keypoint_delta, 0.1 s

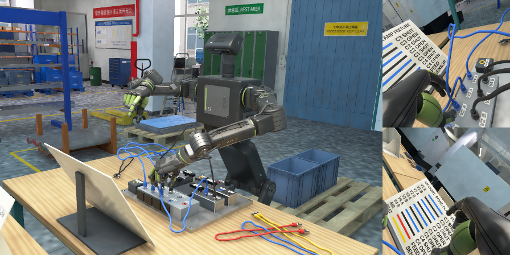R -207 266 1289, -24 89 -40, -20 -45 -87, 49, tips 15 3 124, 15 90 125, 7 44 74, -10 41 64, -22 39 58. L -89 493 1209, -13 96 26, 99 13 3, 34, tips 15 -23 124, 24 -71 125, 6 -72 125, -10 -41 63, -21 -39 58. Base. Camera 612, 1 23 97, 100 -3 0

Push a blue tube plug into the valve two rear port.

R477474536511500503525510506t500501500i500500500m500500500r500500501l501500501 L499461479510500497500501497t500502501i499497500m501500500r500500502l501500501 B500500500
